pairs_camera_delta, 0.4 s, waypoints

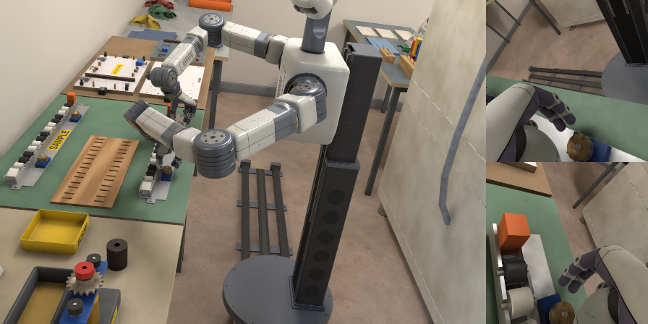R -233 -153 1849, -12 87 47, 67 -28 69, 43, tips 14 16 124, 24 75 126, 6 74 126, -10 40 66, -21 39 60. L -235 12 1552, -12 87 48, -66 29 -69, 42, tips 15 -17 125, 23 -74 125, 6 -74 125, -10 -40 66, -21 -39 60. Base. Camera 813, 12 -87 -48

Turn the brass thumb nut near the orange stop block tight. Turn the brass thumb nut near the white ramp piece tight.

R: position x=+14 y=-8 z=+19 rotation rx=+0.1 ry=+0.1 rz=+0.0 grip=-5 thumb thumb_x=+2 thumb_y=+6 thumb_z=+0 index index_x=+0 index_y=-1 index_z=+0 middle middle_x=+0 middle_y=+0 middle_z=-1 ring ring_x=+0 ring_y=+0 ring_z=+0 little little_x=+0 little_y=+0 little_z=+0 | L: position x=+14 y=-8 z=+19 rotation rx=+0.0 ry=+0.1 rz=+0.0 grip=-11 thumb thumb_x=+0 thumb_y=-5 thumb_z=-1 index index_x=+0 index_y=+0 index_z=+0 middle middle_x=+0 middle_y=+0 middle_z=+0 ring ring_x=+0 ring_y=+0 ring_z=+0 little little_x=+0 little_y=+0 little_z=+0 | base forward=+0 left=+0 turn_left=+0.0
